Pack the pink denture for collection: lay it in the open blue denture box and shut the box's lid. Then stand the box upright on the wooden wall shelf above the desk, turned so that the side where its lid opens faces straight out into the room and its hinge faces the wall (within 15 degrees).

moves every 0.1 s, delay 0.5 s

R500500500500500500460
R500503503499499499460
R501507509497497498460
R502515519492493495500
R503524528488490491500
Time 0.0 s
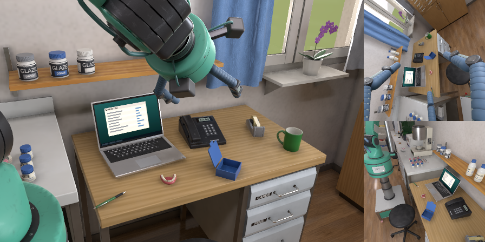C526 R511551408533555577584520449128e383437364

R503530536486487488466
R503532539484485487500
R504533541483484486500
R504535542484484485500
R504535542484483485500
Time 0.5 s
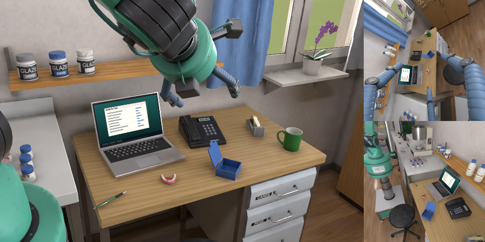C526 R512556414530560574588512455106e385437362

R504536543483482485500
R504536544483482485500
R503537545483481485500
R501537544484480486500
R499538544485479488500e538510537
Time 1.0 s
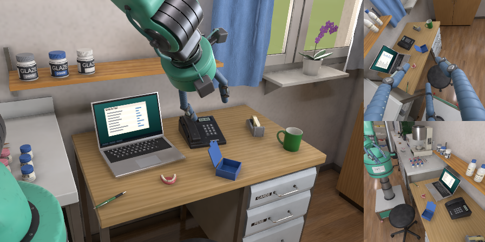C526 R514574436527574562596479483083e400437357

R497537542485479489500e534513539
R494534538487481491500e528514539
R493531536489482493500e524515538
R491533536489481495500e522518539
R490535538489480495500e519522541
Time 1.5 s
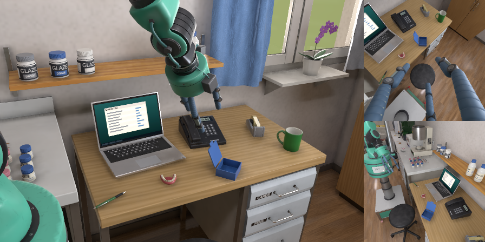C526 R516594459528584546586456527083e423439369

R487538539489479496500e518525543
R483539539489478498500
R481539540489477499500
R480540539490477500500
R480539538491478501500
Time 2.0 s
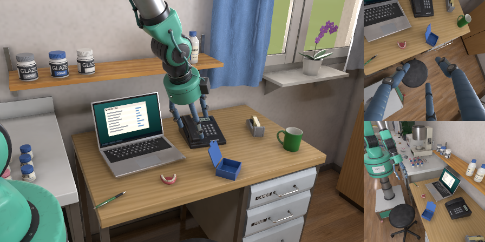C526 R512613480526590534562457566083e439445392

R480539537491477502500
R481541536491478502500
R481544533491480503500
R484548528492482503500
R488551522493486504500
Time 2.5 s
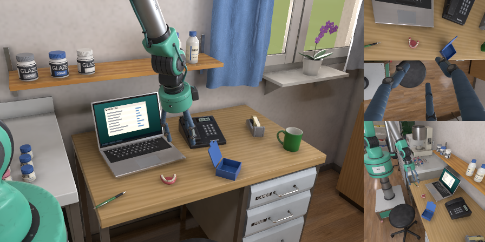C526 R502637503515596522524475594083e450463422

R492551514493490504500
R495549508494494503500
R497539503496498502500
R499525500498500502500
R500511500499500501500
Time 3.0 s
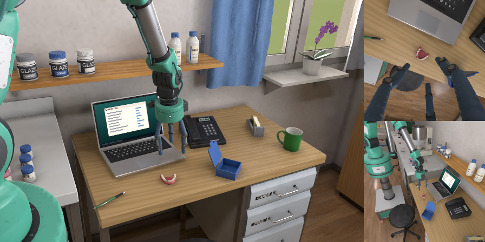C526 R494659518506599509492491599083e454479442

R500504500
hold
hold
R501506499
R501514497500501500500
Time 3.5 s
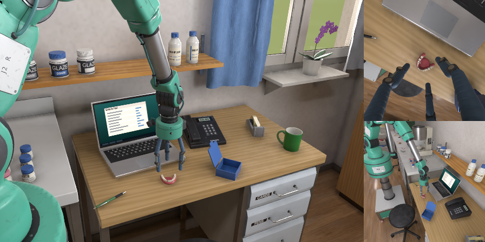C526 R492679521500600500485500599083e460499457

R501525496
R501529497500501500500
R500526497
R500518499
R500509499
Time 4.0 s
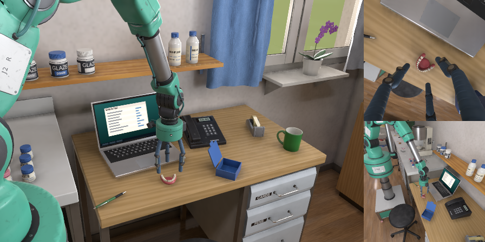C526 R492681521500600500485500599083e460500458

hold
hold
R499499500500500500469
hold
hold
